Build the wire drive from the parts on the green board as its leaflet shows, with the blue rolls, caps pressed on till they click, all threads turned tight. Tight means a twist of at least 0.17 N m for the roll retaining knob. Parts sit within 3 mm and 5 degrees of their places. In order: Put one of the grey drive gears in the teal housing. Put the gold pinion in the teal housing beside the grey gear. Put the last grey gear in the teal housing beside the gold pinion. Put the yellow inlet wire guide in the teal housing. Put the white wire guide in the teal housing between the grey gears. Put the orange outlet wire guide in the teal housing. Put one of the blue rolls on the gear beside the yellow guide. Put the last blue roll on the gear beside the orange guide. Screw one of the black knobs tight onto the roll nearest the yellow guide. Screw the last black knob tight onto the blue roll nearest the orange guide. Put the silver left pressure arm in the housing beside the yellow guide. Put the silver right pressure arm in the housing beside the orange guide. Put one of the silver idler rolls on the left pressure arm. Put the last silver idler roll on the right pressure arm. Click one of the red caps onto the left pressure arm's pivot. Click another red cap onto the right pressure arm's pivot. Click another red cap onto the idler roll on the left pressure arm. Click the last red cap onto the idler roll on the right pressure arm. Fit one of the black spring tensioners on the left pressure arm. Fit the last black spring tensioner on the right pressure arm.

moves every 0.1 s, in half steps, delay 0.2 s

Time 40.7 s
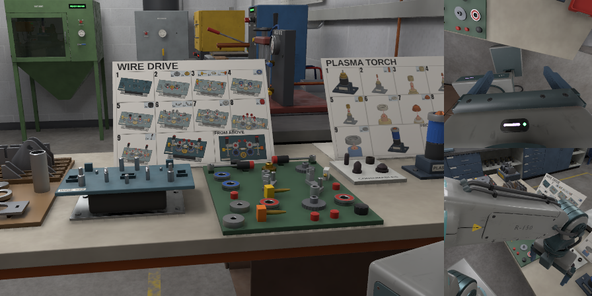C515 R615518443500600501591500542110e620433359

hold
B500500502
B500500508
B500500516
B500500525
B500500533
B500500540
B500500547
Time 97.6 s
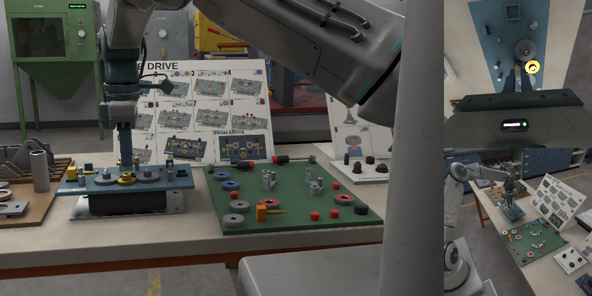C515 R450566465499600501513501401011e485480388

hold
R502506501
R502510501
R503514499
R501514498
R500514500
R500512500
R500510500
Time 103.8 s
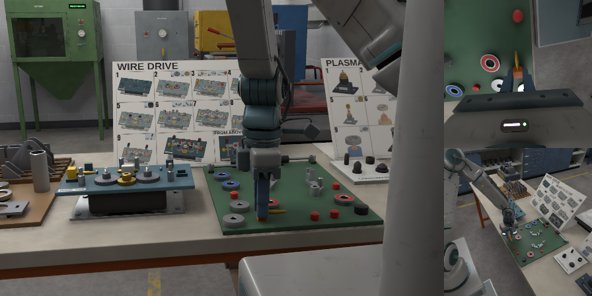C515 R515584441500600500507500400019e505456387

R474468518500440500500
R471466521500430500500
R470470523500424500500
R468476522499422502500e512496507
R467482524499420502500e511498511
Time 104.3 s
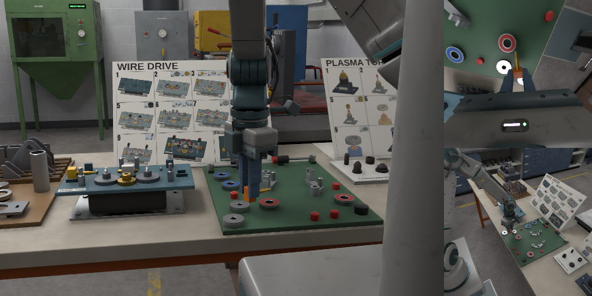C515 R509575445500600501553500415019e510452385

R467484524500420500500
R467482524500420500500
R465482523500420500500
R465484523500420500500
R467484524500420500500
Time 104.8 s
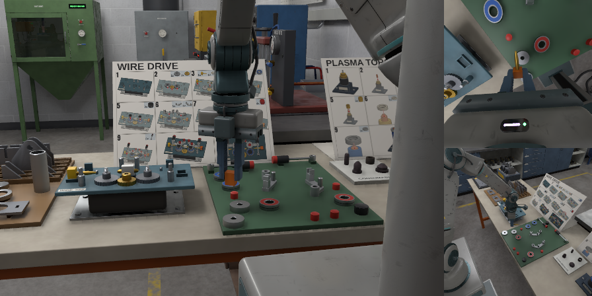C515 R501569451500600500596500472019e513451388

R467486524499420502500
R467488524499420502500
R465490523500420500500
R465492523502420501500e501510520
R468494522502420501500e500512522
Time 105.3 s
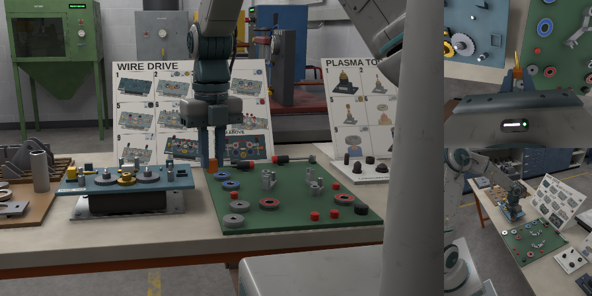C515 R492565458500600500590500544019e517452393

R467496524500420500500e501514526
R467498524500420500500e502516529
R468502522499422502500e502518529
R471502519499430502500
R476504517500442500500
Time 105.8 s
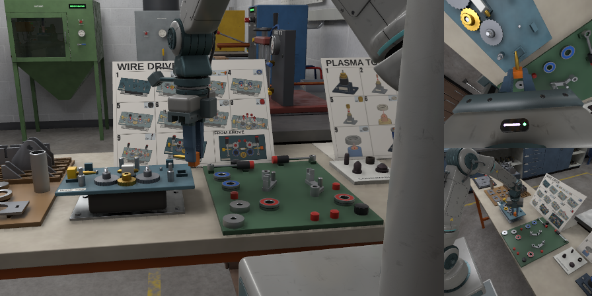C515 R484564463500600500543500590019e517455400

R482504512502458501500
R488504508502470501500
R494504504500484500500
R497506501
R500506500
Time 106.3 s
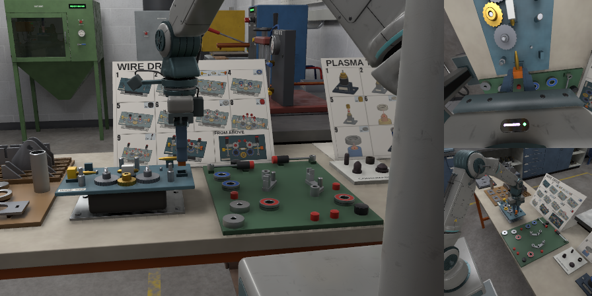C515 R477565468500600500489499599019e517459405

R502504501
R500504500
R500502500
hold
hold
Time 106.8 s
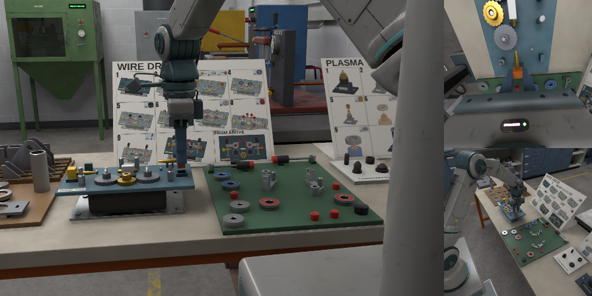C515 R477566468500600500487500599019e517460406

hold
R500506500500502500500
R499512502
R499516502500502500500
R502514501
R503514499
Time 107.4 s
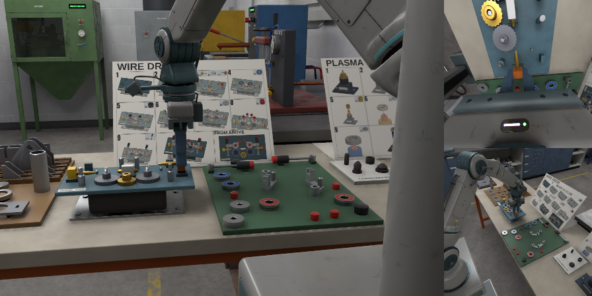C515 R477568468500600500488500599019e516460406

R500514500
hold
R500502500
hold
hold
R500502500500500500510
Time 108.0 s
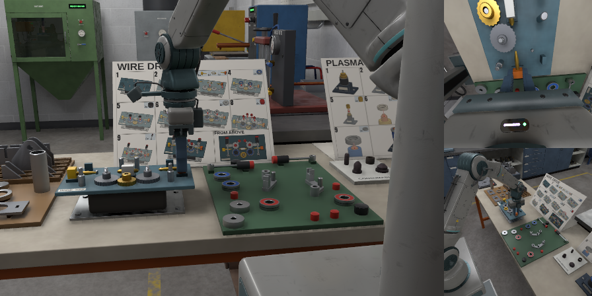C515 R477571468500600500488500599019e516462407

R500502500500500500507
hold
R500500500
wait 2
R500492500
R500484500
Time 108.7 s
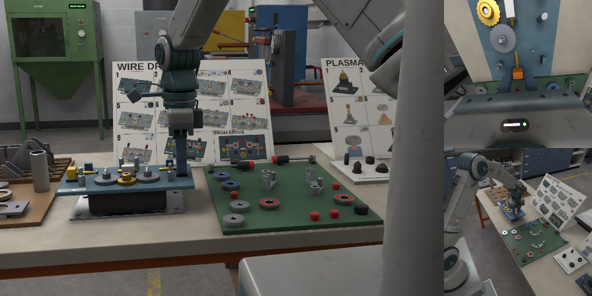C515 R477571468500600500488500599026e516462407

R500474500
R504468501
R516464508500504500500
R530466518500506500528
R546478526500508500500
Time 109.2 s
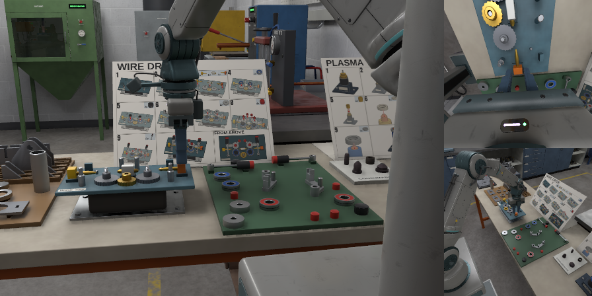C515 R477565468500600500489500599026e517460406

R558496533500510500500
R570522540500512500500
R576540542498512499500
R567550537498512499500
R551550528500510500500
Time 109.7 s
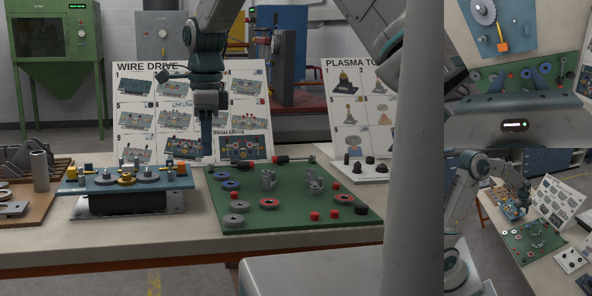C515 R490563476500600501496499600054e523458408

R534542517500506500500
R523532513500504500500e496516516
R510520506
R502510501
R500504500
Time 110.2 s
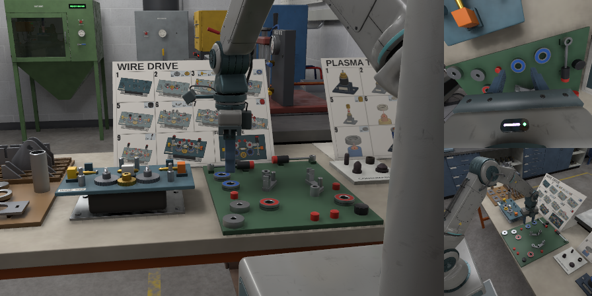C515 R503575483500600499504501600054e526464416

hold
hold
hold
R498508499
R498520499
R500534500
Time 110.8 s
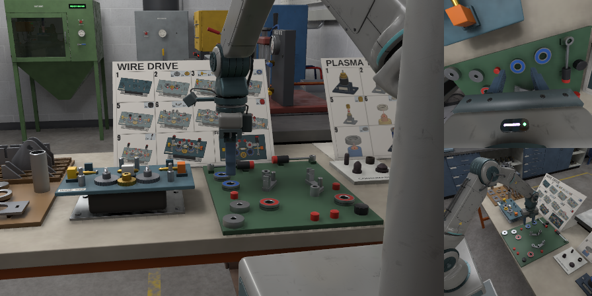C515 R502576483500600500504500600054e525464417

R502542501
R500536500
R500526500
R500512500
R502504501502500501476
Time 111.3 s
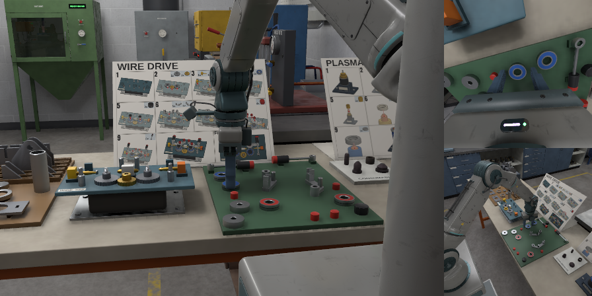C515 R502584483500600499504501600054e524468420

hold
R500500500
hold
hold
hold
R494484498
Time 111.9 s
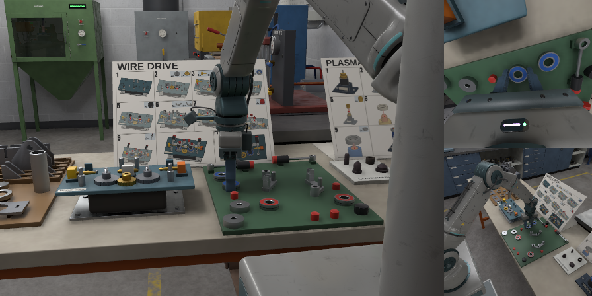C515 R502586483500600500504500600039e524469420

R487468495
R474448490
R461436485
R444428478
R427428472
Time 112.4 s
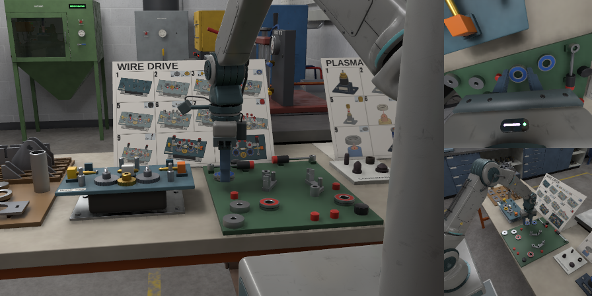C515 R498578481499600500504500600039e523466418

R410438466498502499500
R397452461
R390470458
R386484456e445518470
R384496456
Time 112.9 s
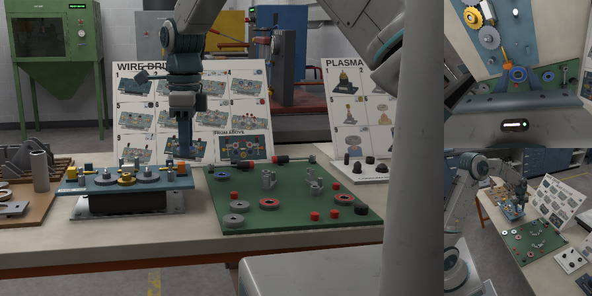C515 R476563473500600500505500600039e517461408

R387502454
R403504463
R422506470
R440506477
R459506484
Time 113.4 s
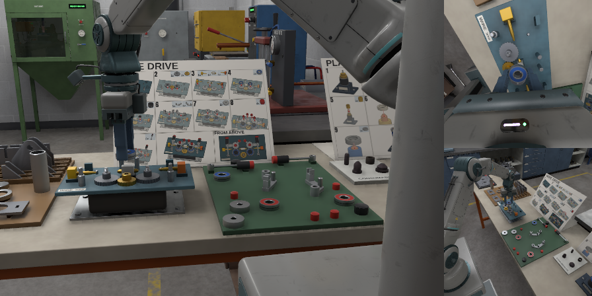C515 R448562462500600500505500600039e503468402

R479504492
R494504498500502500500
hold
hold
hold
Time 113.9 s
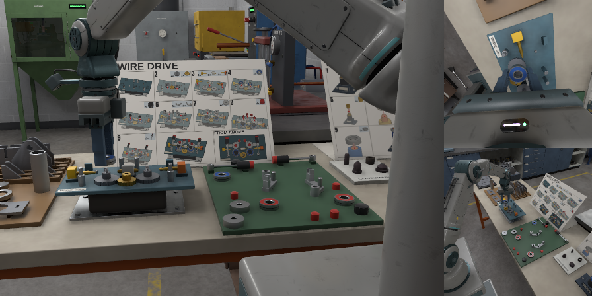C515 R440564459500600499506501600039e498472401

R502500501
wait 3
R501510496
R502520494
R502520494
R501510498
R500508500
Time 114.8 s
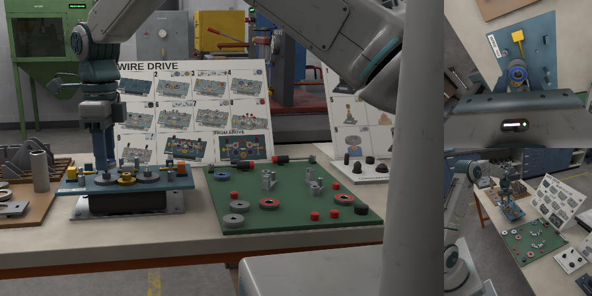C515 R441565458500600499506501600039e498473402

R500510500
R500512500
R502512501
R502512501
R500510500
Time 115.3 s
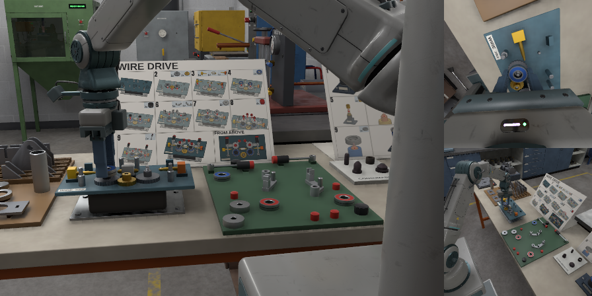C515 R441569458500600499506501600039e497474402

hold
hold
R501502498500500500510
R501502498500500500508
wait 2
R502502501
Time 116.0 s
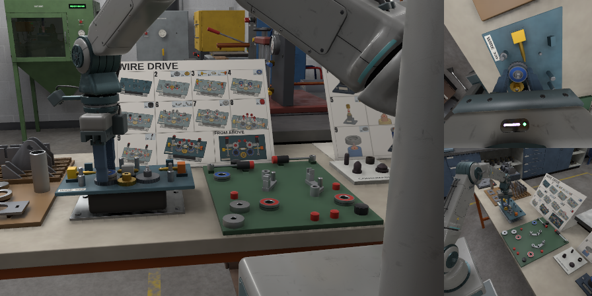C515 R441571458500600499506501600038e497475402

hold
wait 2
R500492500
R500484500
R500474500
R502468501
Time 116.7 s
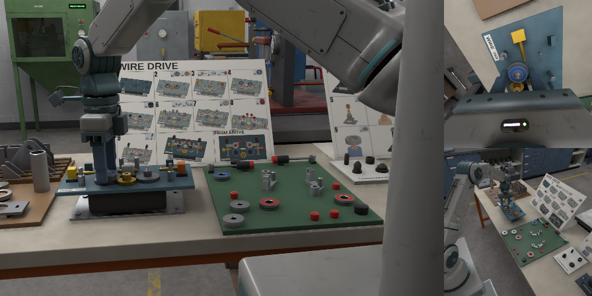C515 R441571458500600499506501600046e497475402

R512464509
R527464519500502500508
R544470532500504500500
R559480542500506500500
R574492552500506500500
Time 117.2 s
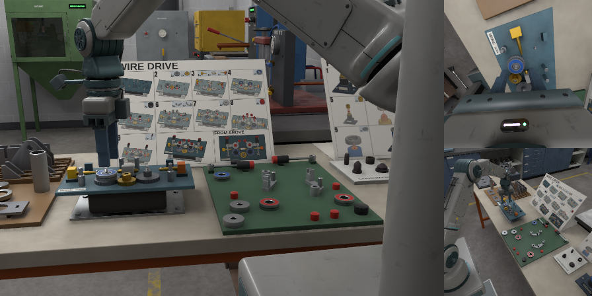C515 R443563460500600499506501600054e500471402

R588504562500506500500e533490526
R594512566500508500500e533496530
R596518567500508500500e536502535
R598522570500508500500
R596526569500508500500
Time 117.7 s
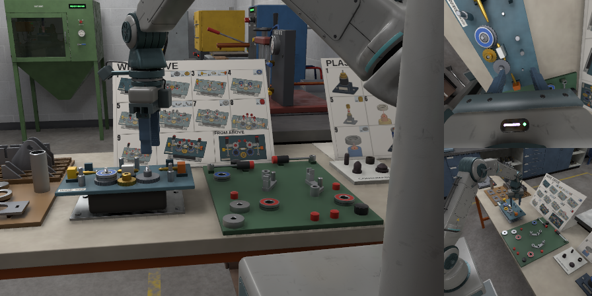C515 R463562474500600500512501599054e509467408

R591532565500506500500
R585538558500506500500
R573536550503506499500
R557530541503506499500
R541526528
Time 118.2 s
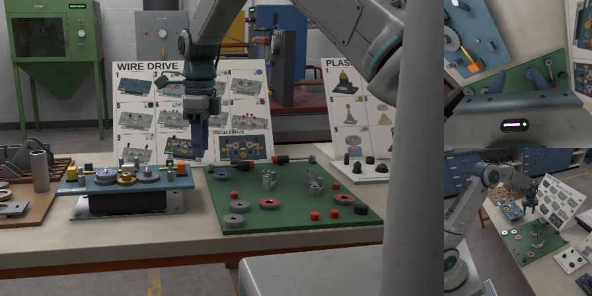C515 R488569492500600499519501598054e519472419

R527522519500502500500
R512514509
R503506503
R500502500
R500502500
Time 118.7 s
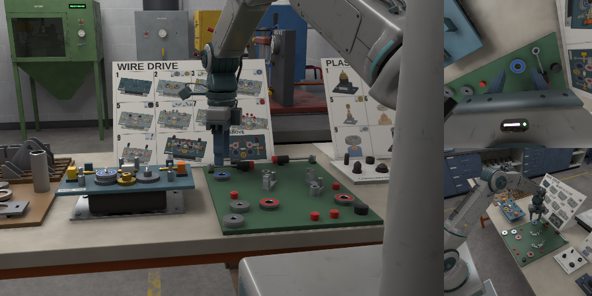C515 R498576499500600500522500598054e522476425

hold
hold
hold
R501508498
R501518498
R499534497
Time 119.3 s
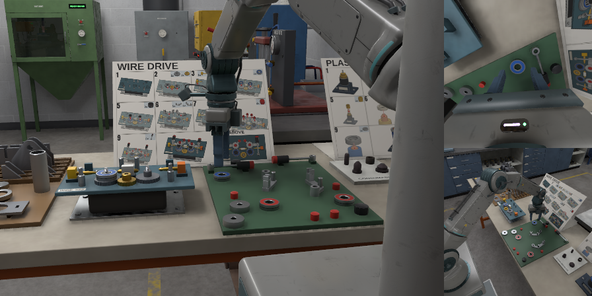C515 R498576499500600500522500598054e522476425

R500542500
R500536500
R500522500
R500512500
R500506500500500500476
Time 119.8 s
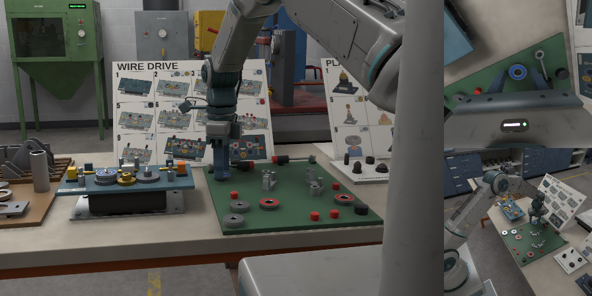C515 R497584499500600500522500598054e521480427

hold
hold
hold
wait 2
R497484497500500500490
R491468490
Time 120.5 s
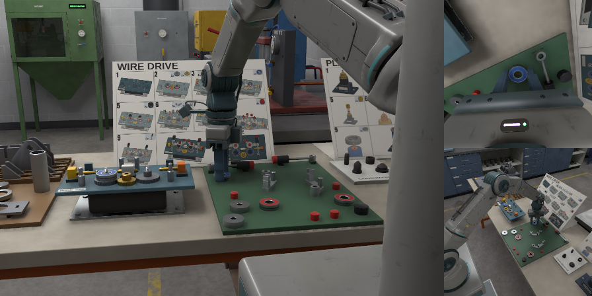C515 R497586498500600500522500598038e521481428

R480454479e489468472
R470448467e484462464
R454438452e483456455
R443434442500500500500e482452446
R430442430
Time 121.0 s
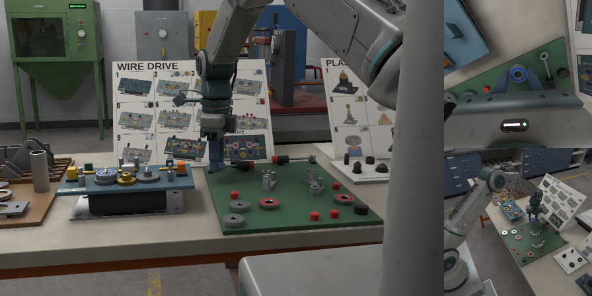C515 R493578494500600500522500598038e519475423

R423454421
R420468418
R422478419
R431488428
R441494441
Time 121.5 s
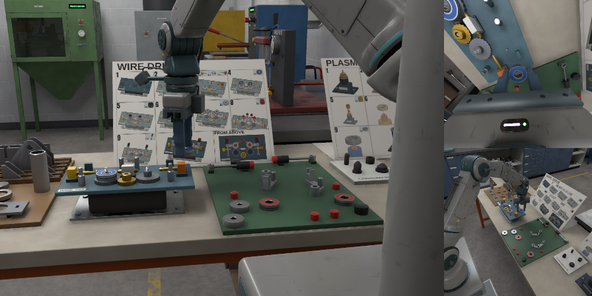C515 R475564476500600500522500598038e513464408

R456500457
R471504470
R485506483
R495506496
hold
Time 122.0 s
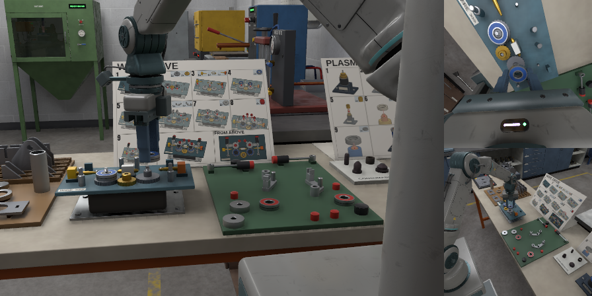C515 R461563461500600500522500598038e508462400

hold
hold
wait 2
R500512500
R500522500
R500524500
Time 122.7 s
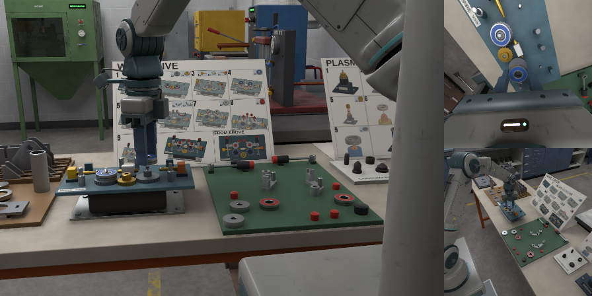C515 R461564461500600500522500598038e508462400

R500516500
R500512500502500501500
R500514500
R503512499
R502508501
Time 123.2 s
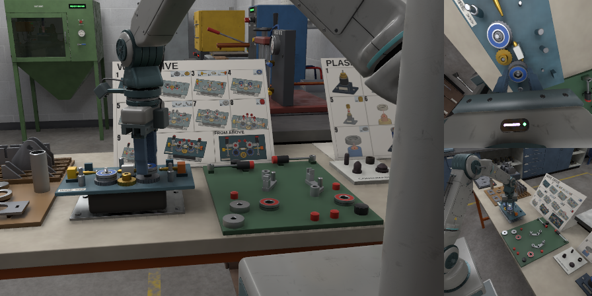C515 R460569461500600500522500598038e507464401

R500504500
hold
hold
R500502500500500500510
R500502500500500500508
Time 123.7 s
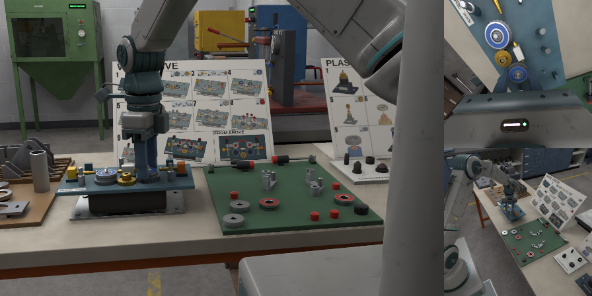C515 R460571461500600501522499598038e506465402

hold
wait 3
R500492500
R502482501
R502472501
R504466500e507486488
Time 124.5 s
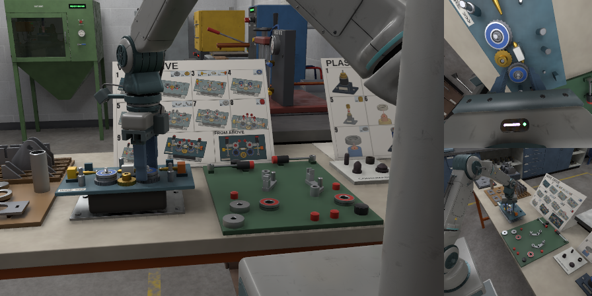C515 R460571461500600501522499598046e506465402

R519462496500496500500e515476484
R537464493500494500493e527468485
R563470492500492500500e539462487
R581480490498488499500e548458486
R601490488498486499500e556456487
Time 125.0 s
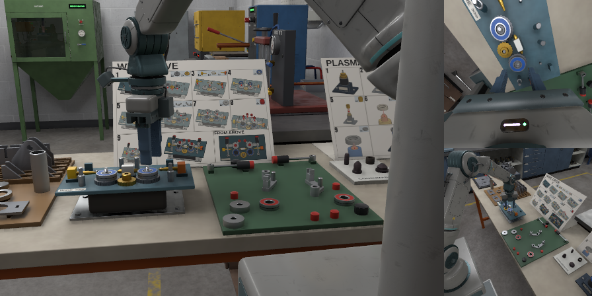C515 R464562460499600501519499598040e510459399

R617498485500484500500e563456488
R626504484500482500500e567460487
R629508483498482499500e564466490
R627514482498482499500e561472491
R626516484500482500500e558476494
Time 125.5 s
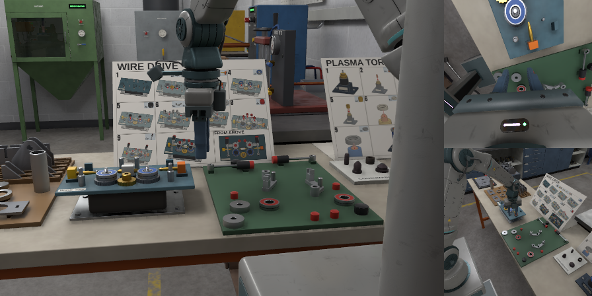C515 R492560457499600501506499600039e525448395

R626518484500482500500e555482496
R626518484498482499500
R624520483499482497500
R624522483501482498500
R620526484500482500500
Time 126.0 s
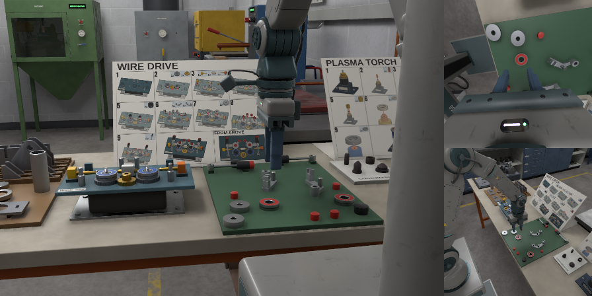C515 R525564453499600500489500599039e541442394

R613530485500484500500
R595530487500486500500
R577526489500488500500
R554522493501492498500
R536520497501496498500
